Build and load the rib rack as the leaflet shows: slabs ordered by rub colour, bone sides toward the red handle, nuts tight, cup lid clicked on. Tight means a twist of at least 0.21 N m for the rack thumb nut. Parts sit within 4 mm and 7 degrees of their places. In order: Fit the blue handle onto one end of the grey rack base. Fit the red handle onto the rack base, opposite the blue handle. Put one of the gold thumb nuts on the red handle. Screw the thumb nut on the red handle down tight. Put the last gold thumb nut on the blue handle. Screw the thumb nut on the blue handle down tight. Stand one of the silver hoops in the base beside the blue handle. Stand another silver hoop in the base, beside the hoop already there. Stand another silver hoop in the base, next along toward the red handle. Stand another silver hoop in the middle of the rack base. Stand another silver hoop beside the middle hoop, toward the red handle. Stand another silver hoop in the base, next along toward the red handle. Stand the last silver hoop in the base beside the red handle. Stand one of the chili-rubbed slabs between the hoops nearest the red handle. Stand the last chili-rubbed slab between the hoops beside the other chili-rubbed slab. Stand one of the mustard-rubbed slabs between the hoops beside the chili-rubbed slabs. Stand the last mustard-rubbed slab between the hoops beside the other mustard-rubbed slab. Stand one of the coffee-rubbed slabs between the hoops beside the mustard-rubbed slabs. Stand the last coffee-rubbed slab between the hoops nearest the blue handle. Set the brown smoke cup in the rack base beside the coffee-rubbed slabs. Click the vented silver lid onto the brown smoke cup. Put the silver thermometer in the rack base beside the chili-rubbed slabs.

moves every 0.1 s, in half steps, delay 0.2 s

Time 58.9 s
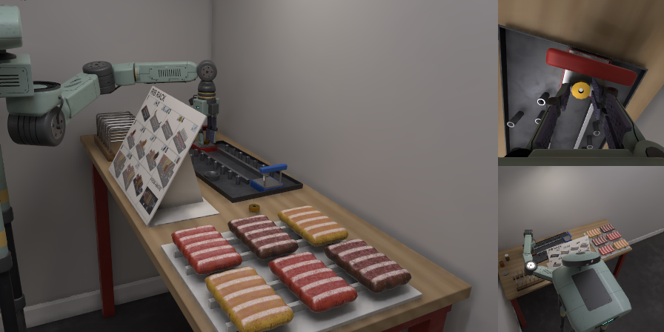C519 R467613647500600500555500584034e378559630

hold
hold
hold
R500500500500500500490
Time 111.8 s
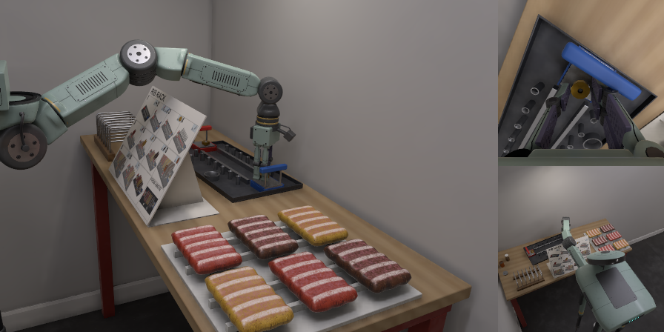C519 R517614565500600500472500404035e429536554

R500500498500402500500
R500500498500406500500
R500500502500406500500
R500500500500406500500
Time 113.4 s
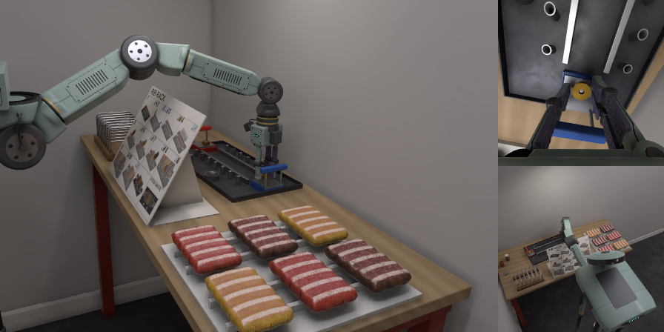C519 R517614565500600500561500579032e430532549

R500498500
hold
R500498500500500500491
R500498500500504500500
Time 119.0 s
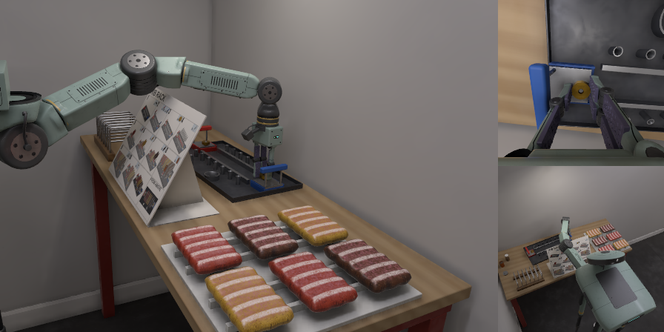C519 R517614565500600500441500581027e428542560

Re506466467
Re508470467
Re507478471
hold
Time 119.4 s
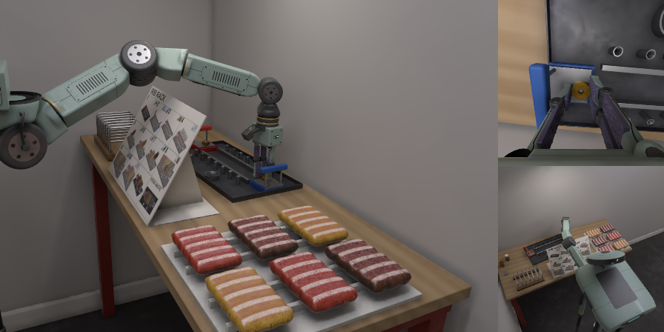C519 R517614565500600500441500580027e429535554

hold
hold
R500496500500504498500
R500496500500516498500
R500496500500526500500
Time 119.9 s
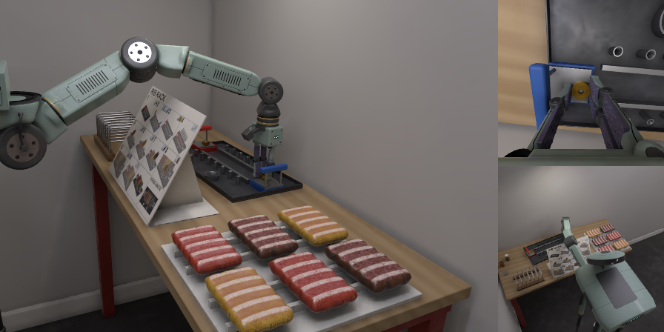C519 R517614565500600500441500581027e430534552

R500496500500520500500
hold
hold
R500496500500500500510
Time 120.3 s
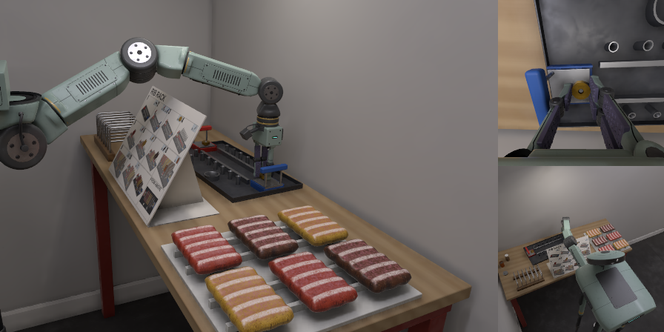C519 R517614565500600500452500588027e430535553

R500496500500500500508
hold
hold
R500502500500490500500
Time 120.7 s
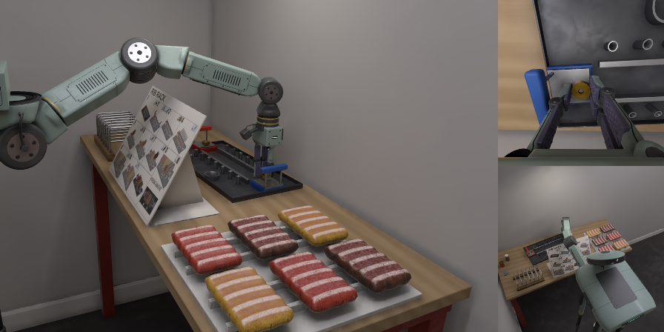C519 R517613565500600500452500588035e430534552

R500502500500458500500
R500500500500424500500
R500500500500406500500
R500500500500406500500
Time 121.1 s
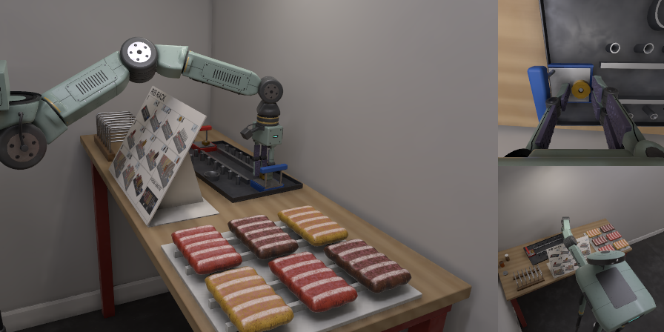C519 R517613566500600500435500576035e430534552

R500500500500404500500
R498500500500404500500
R500500500500404500500
R500500500500404500500
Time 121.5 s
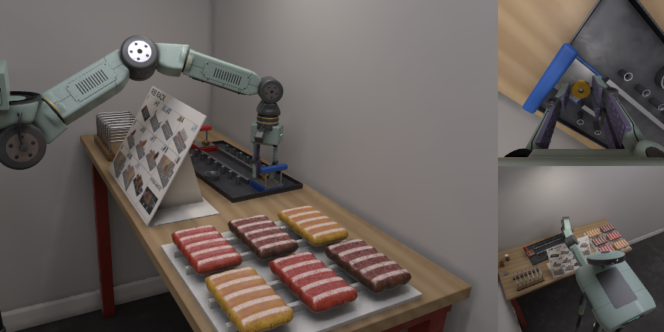C519 R517613566500600500401500517035e430532550

R500500500500406500500
R500500500500404500500
R500500500500404500500
R500498500500402500500
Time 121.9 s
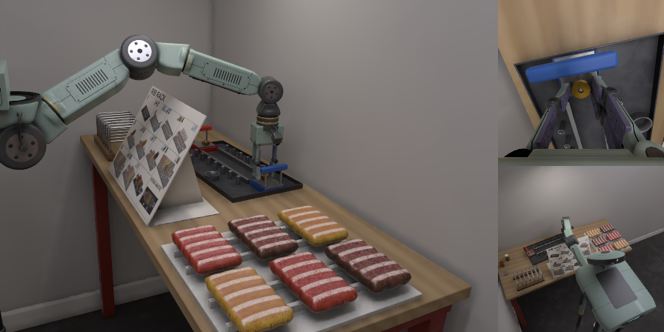C519 R517613566500600500413500450035e430532549

R500500500500402500500
R500500500500404500500
R500500500500406500500
R500500500500404500500
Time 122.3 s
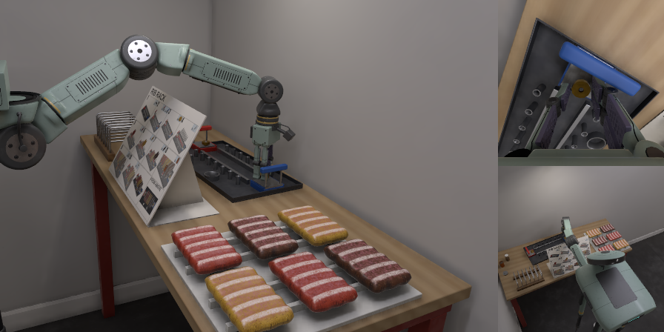C519 R517613566500600500467500406035e431532549

R500500500500404500500
R500500498500406500500
R500500498500406500500
R500500500500406500500
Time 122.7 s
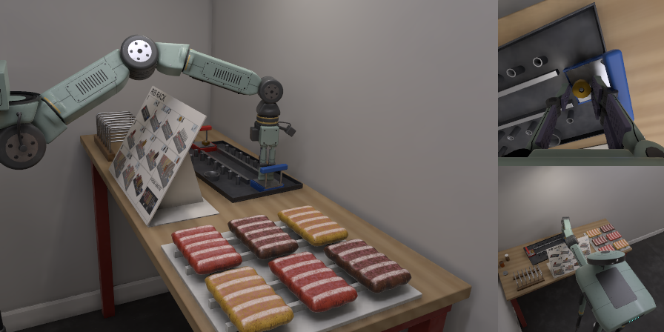C519 R517613565500600500544500410035e430532549

R500500500500404500500
R502500500500404500500
R502500500500404500500
R500500500500402500500
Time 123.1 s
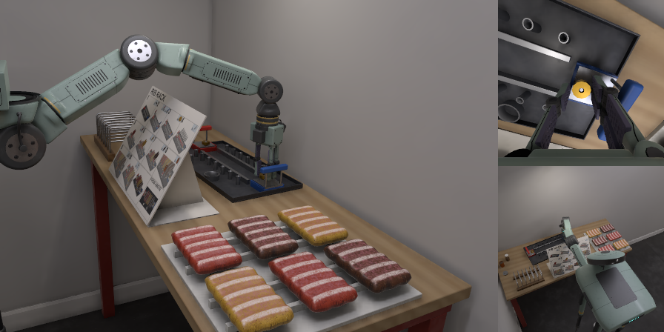C519 R517613565500600500591500458035e430532549

R500500500500406500500
R500500500500406500500
R500500500500406500500
R500500500500402500500
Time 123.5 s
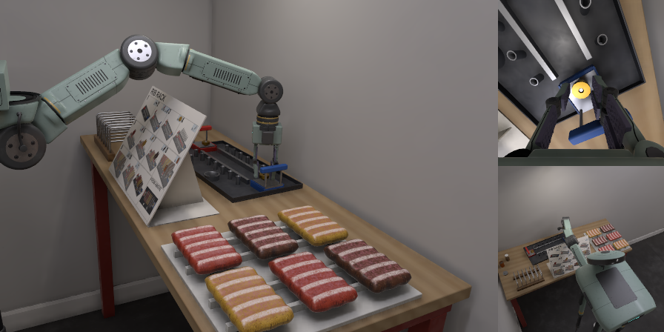C519 R517613566500600500598500519035e430532549

R500500500500404500500
R500500500500416500487
R500500500500452500500
R500500500500484500500
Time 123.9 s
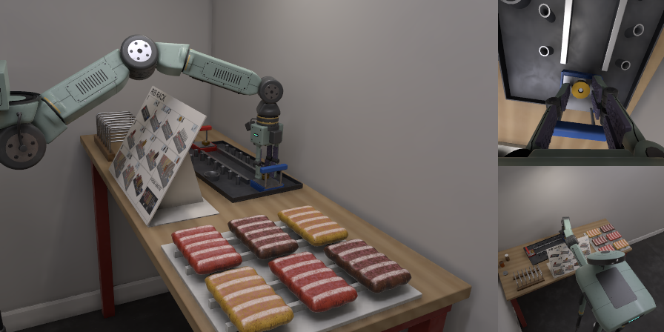C519 R517613565500600500563500577035e430532549

R500502500500498500500
hold
hold
hold
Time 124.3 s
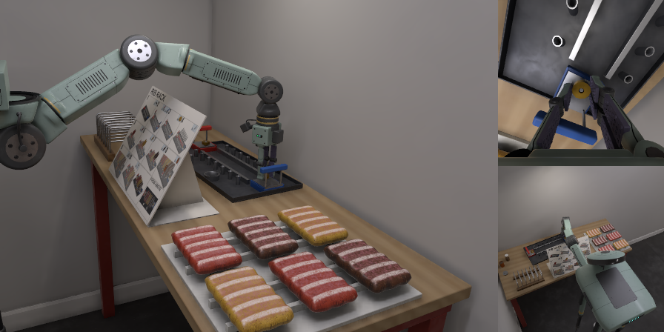C519 R517613565500600500552500585028e430532549

R500500502500500500490
hold
hold
R500500502500512500500
R500500500500548500500
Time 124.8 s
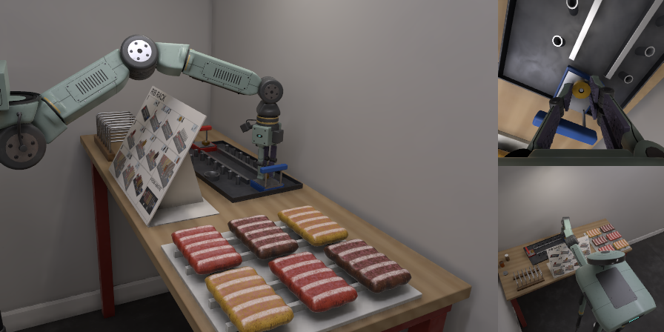C519 R517613565500600500552500585027e430532549

R500500500500580500500
R500500502500594500500
R500500502500598500500
R500500500500598500500
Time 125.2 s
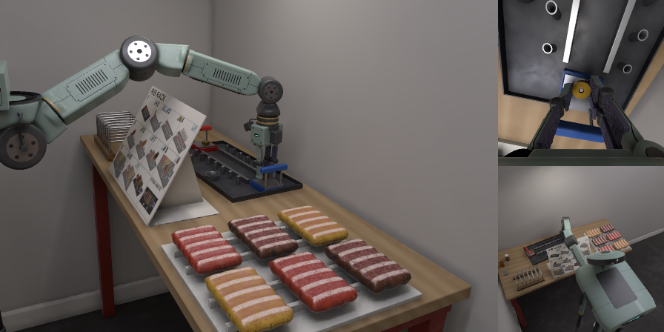C519 R517613565500600500581500558027e430534552

R500500500500598500500
R500500500500598500500
R500500500500596500500
R500500500500598500500
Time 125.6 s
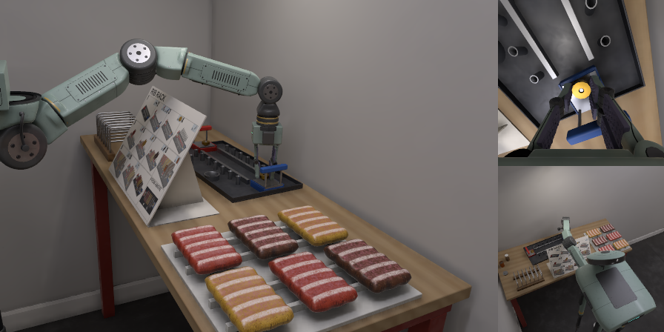C519 R517613565500600500600500490027e429537556

R500500500500598500500
R500500500500600500500
R500500500500596500500
R500500500500596500500
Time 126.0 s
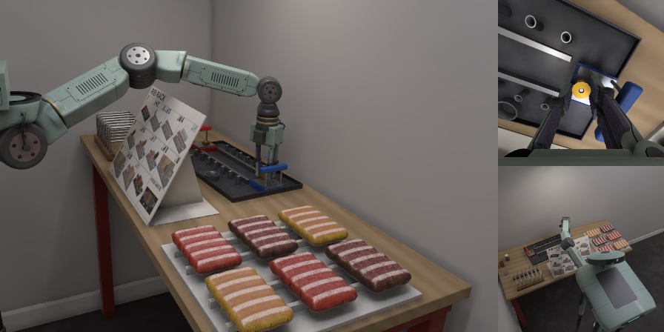C519 R517613566500600500568500427027e428540559

R500500500500598500500
R500500500500596500500
R500500500500566500500
R500500500500528500500
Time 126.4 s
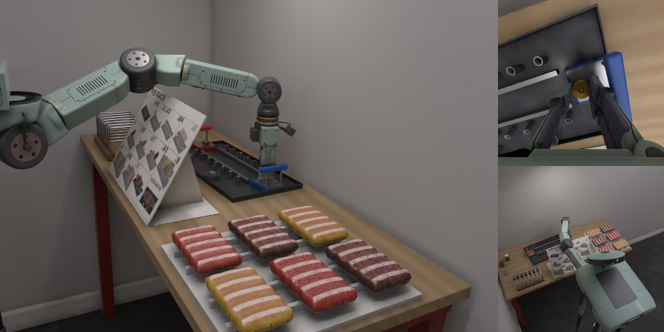C519 R517613566500600500505500400027e427543562

hold
hold
hold
Re503484488
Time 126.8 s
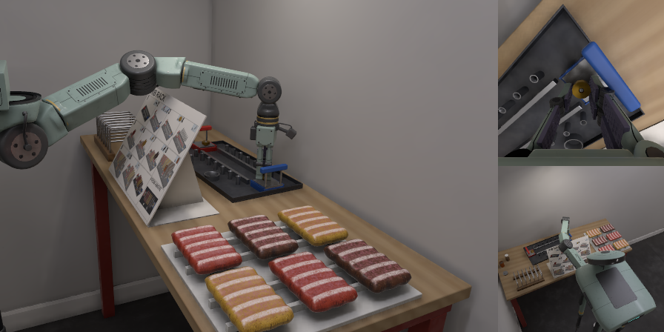C519 R517613566500600500484500401027e427544562

Re505474479
Re507470473
Re507470471
Re509472471
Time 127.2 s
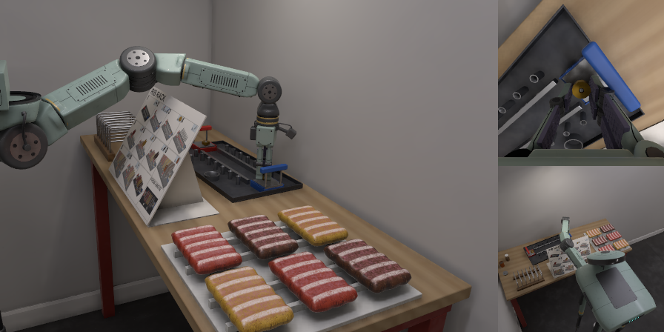C519 R517613566500600500484500401027e428540558

Re509476471
hold
hold
hold
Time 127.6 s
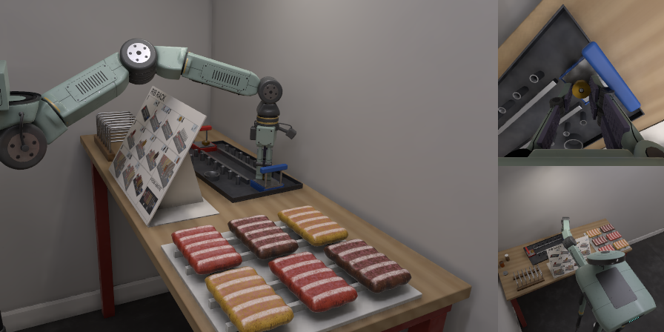C519 R517613566500600500484500401027e429535553

R500500500500516500500
R500500500500550500500
R498500500500580500500
R498500500500594500500
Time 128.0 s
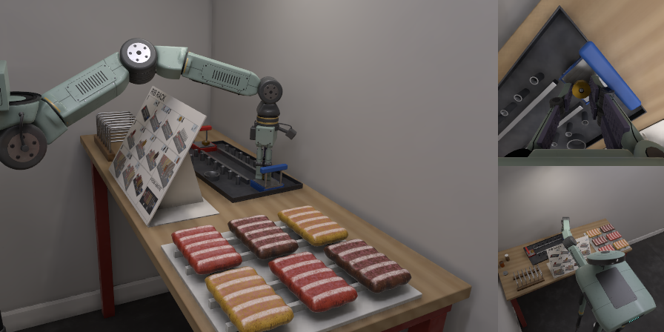C519 R517613566500600500469500405027e429536554

R498500500500594500500
R498500500500596500500
R498500500500594500500
R498500500502594500500
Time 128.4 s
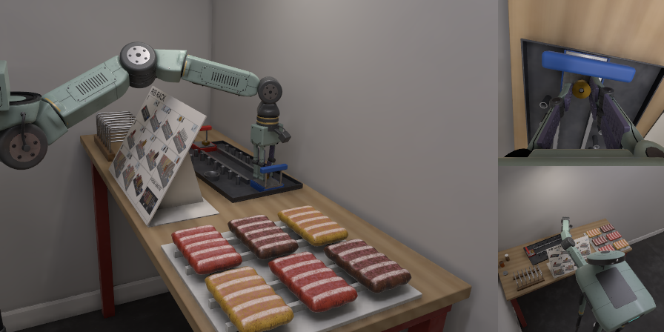C519 R518613565500600500411500455027e428539558

R498500500502594500500
R498500500500596500500
R498500500500598500500
R498500501500596500500
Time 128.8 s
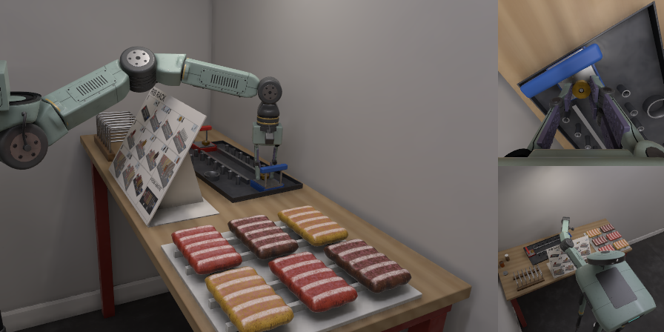C519 R518613565500600500401500514027e427542561

R498500501500594502500
R498500501500568502500
R498498501500530500500
hold
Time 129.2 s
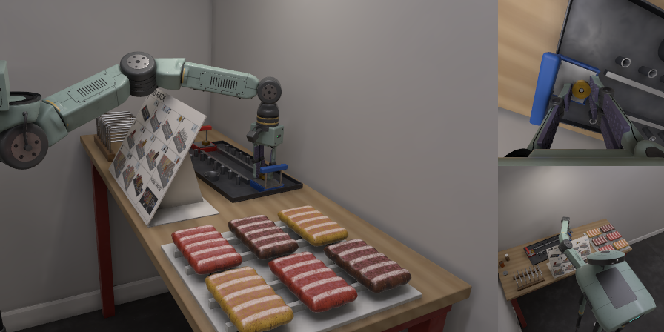C519 R518613565500600500428500569027e427545563

R498498501500500500500
hold
hold
Re502484490
R498500501e506466477
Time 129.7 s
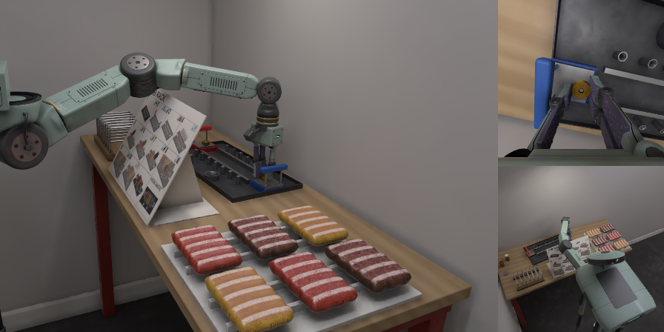C519 R518613565501600500431500572027e427546563

Re507462471
Re508464469
Re508466467
Re510470467
